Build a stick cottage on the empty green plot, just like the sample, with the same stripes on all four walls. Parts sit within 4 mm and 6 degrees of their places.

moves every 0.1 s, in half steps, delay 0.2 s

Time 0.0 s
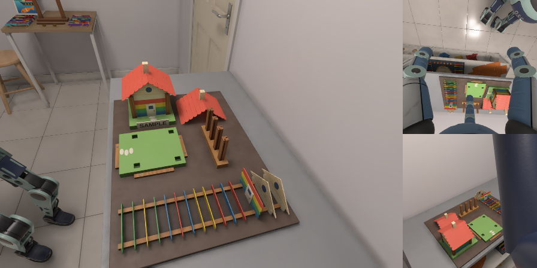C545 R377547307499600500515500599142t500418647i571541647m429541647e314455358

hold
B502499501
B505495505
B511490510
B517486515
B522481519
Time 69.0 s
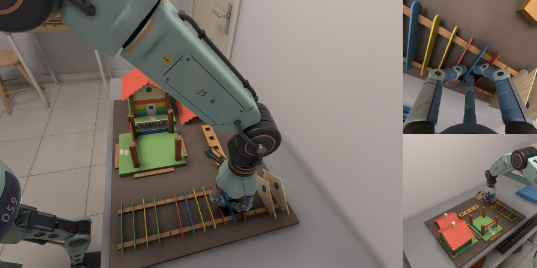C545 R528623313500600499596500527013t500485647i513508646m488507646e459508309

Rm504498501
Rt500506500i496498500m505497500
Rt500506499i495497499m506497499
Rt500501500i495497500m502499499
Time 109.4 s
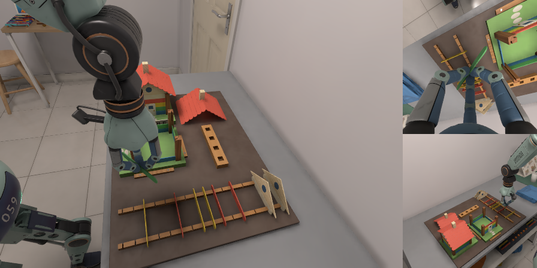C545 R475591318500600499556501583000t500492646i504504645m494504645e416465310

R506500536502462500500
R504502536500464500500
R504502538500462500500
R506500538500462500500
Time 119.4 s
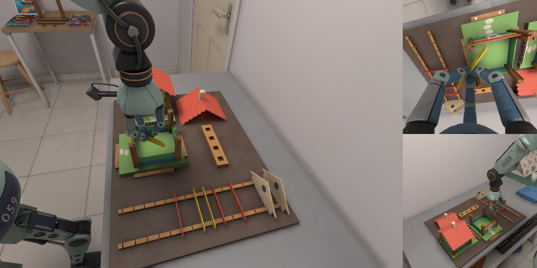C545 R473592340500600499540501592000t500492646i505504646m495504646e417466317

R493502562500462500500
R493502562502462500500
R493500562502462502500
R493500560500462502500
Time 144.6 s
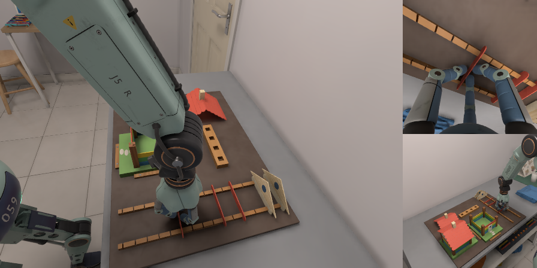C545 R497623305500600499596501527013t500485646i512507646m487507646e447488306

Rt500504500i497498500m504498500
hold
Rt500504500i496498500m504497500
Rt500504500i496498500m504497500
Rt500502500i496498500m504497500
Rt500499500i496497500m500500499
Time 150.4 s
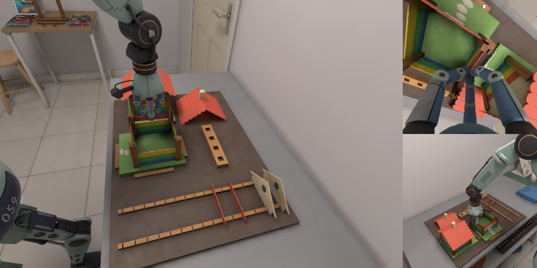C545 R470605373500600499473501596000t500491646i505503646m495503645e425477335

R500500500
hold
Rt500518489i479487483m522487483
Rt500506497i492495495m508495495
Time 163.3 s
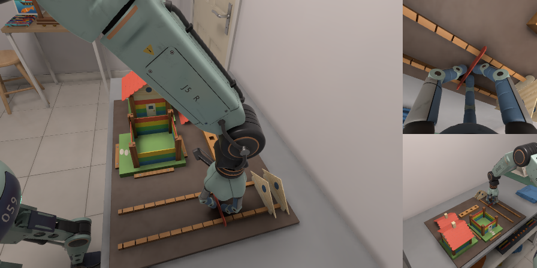C545 R522623312500600500596500528013t500485646i513507646m487507646e456502308

hold
Rt500505500i496498500m504498500
Rt500505500i495498500m504498500
Rt500499500i498499500m504497500
Rt500501499i498499499m501499499
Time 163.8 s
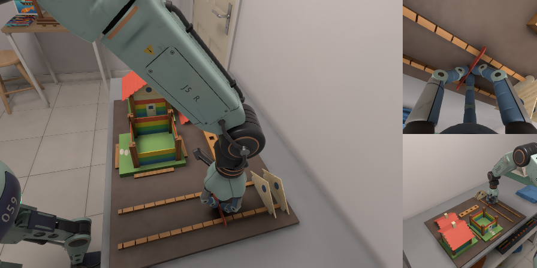C545 R522623312500600500596500528006t500489647i510506647m491506647e456502309

Rt500511494i488492492m511492492
Rt500521488i478486483m521487483
Rt500525483i473483476m527484476
Rm526484477
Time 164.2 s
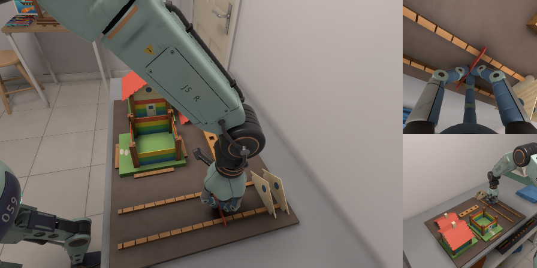C545 R522623312500600500596500528001t500490646i507505646m493505646e456502309

R502488500t500524484i474484476m526484477
R502470500t500523485
R502442500i474484477
R500416498
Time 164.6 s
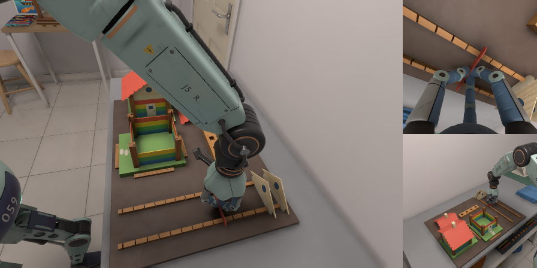C545 R522622312500600500596500528000t500492646i505504645m495504645e456502308

R494402502500496502500
R486404509500488502500
R477422517498476500500
R471446521498468500500
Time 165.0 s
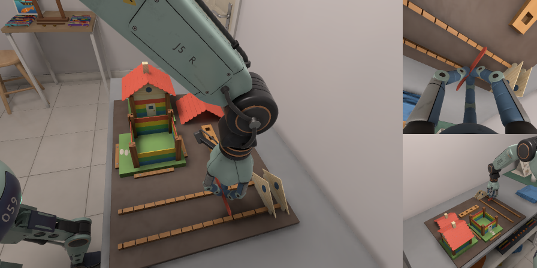C545 R521606312500600500596500529000t500492645i505504645m495504645e450493308

R467468523500464502500
R465482524500462502500
R463490526500462502500
R463496524500464500500
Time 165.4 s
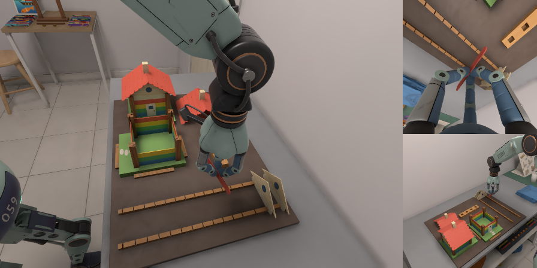C545 R516593316500600499587500549000t500492645i505504645m495504645e442483310

R463498524500462500500
R465498524500462502500
R465500524500462502500
R463502524500464502500
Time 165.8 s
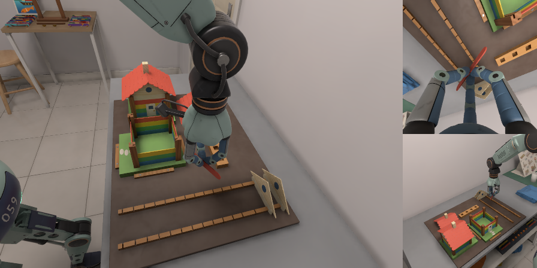C545 R507591322501600499570500571000t500492645i505504645m495504645e436478312

R463502526500462502500
R465500526500462500500
R463500526500462500500
R463500524500462500500
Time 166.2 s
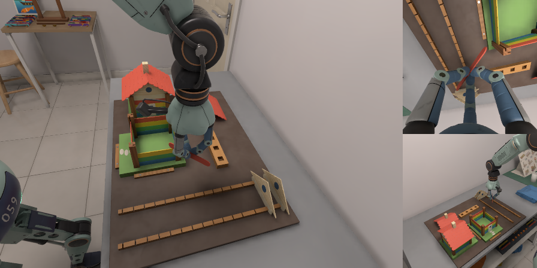C545 R499591327500600499547501588000t500492645i505504645m495504645e432475314

R463502524500464502500
R465500524500464502500
R465500524500462500500
R465500524500462500500
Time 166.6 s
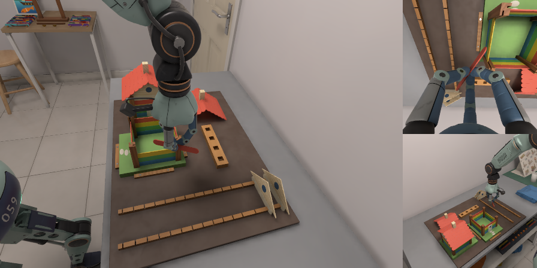C545 R490592333500600499516501599000t500492645i505504645m495504645e426471316

R463502526500462502500
R463504524500464502500
R469510521500468500500
R479522515500478500500
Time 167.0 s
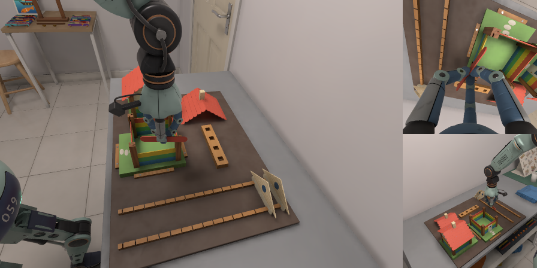C545 R483592338500600499491501600000t500492645i505504645m495504645e423470317

R488524509500488500500
hold
hold
hold
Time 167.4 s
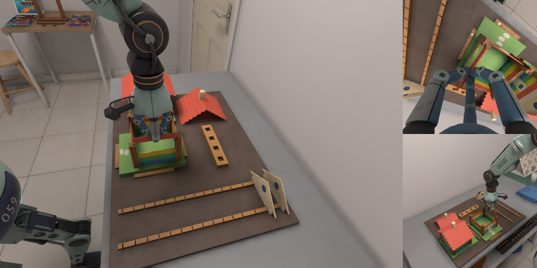C545 R478596342500600499473502596000t500492645i505504645m495504645e423470319

R500504500
R500508500500498500500
R498508500
R498506502
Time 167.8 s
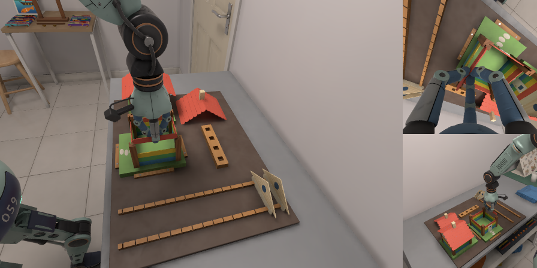C545 R478596342500600499473501596000t500492645i505504645m495504645e423470319

R500508502
R500510500
hold
hold
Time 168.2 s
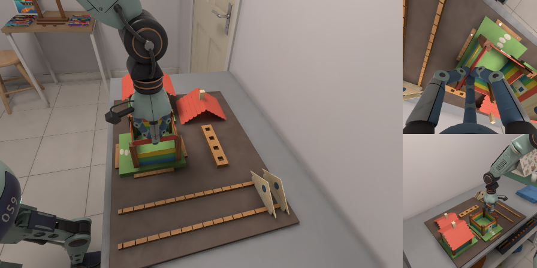C545 R478598342500600499472501596000t500492645i505504645m495504645e424471320

R500500500
hold
R500504500
R500518500
R500532500
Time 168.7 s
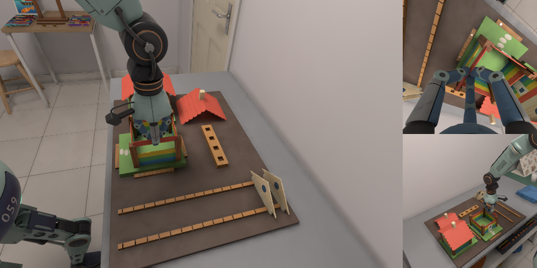C545 R478599342500600499472501596000t500492645i505504645m495504645e424471320

R500534500
R500528500
R500514500
hold
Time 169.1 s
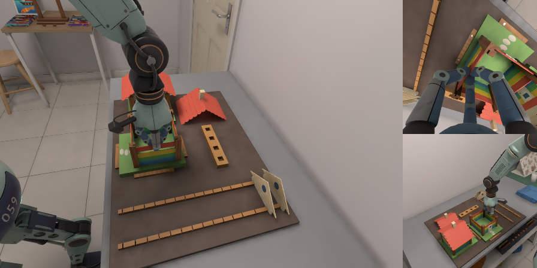C545 R478605342500600499472501596000t500492645i505504645m495504645e427473321

hold
Rt500512493i486491490m514491490
Rt500501500i499500500m501500500
Rt500498500i502501500m498501500
Rt500496500i503502500m497502500
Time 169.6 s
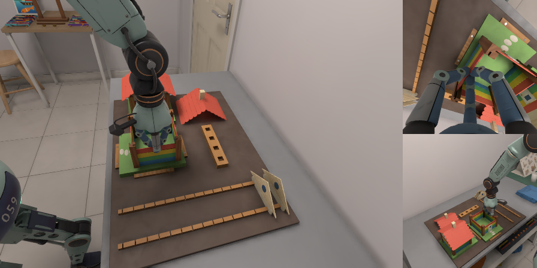C545 R478606342500600499472501596000t500492646i505504645m495504645e428474322

Rt500497499
hold
Rt500499500i503501500m498501500
Rt500498501i503501501m497501501
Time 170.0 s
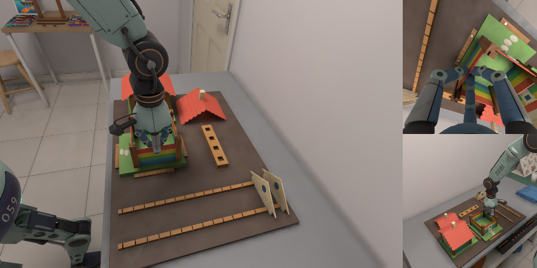C545 R478606342500600499472501596006t500488646i508506645m492506645e428474322

Ri504501501m497501501
Rm497500501
Rm498500501
hold
hold
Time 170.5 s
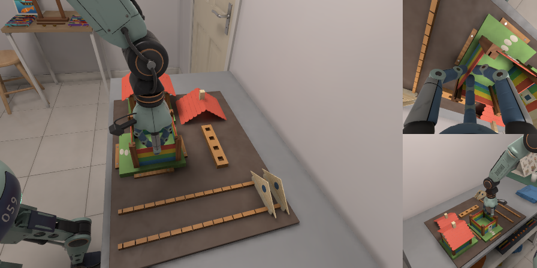C545 R478606342500600499472501596012t500486646i512508646m488507646e428474322

hold
R500476500
R502450498500502500500
R516438495500510500500t500499500
R537442490500522500500
R571464481500542500500
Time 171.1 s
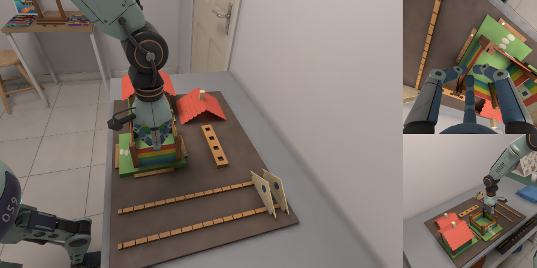C545 R478600342501600499473501596013t500486647i513508646m487507647e425472320

R599490472500560500500
R614504467502568500500
R614506467502568500500
R612504467500568498500
